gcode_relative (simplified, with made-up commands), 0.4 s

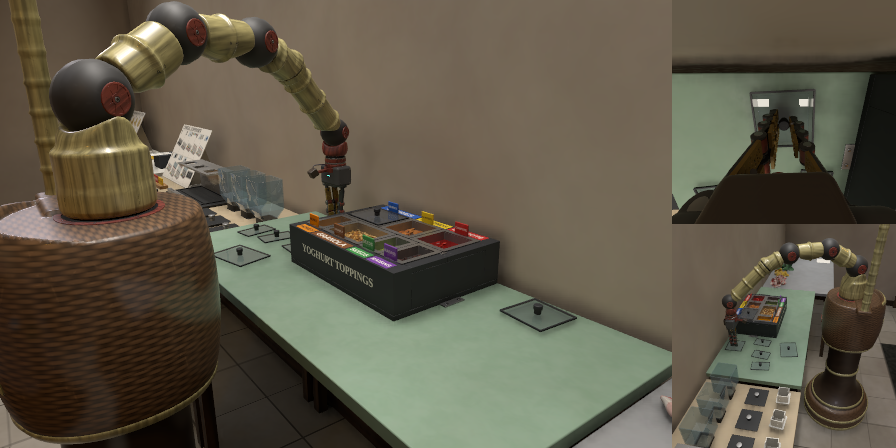R 729 321 33, 0 0 -100, 3 -100 0, 15. Base. Camera -120 -944 491, 53 80 -29, 83 -56 -3

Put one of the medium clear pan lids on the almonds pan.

G91 G1 X-0.8 Y-8.0 Z38.7 A0.0 B0.0 C0.0 S0.0
